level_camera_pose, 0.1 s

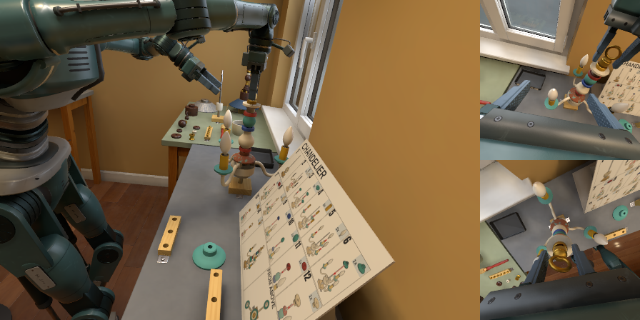R 58 145 793, 0 100 -1, -16 -1 -99, 46. L -61 156 898, 83 56 2, 2 1 -100, 110. Base. Camera 483, 5 42 91, 99 -12 0
R515536448500600499484499401046 L485539475583556502502501400110 B500500500

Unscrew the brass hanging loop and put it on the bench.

R515536448500600499439499421046
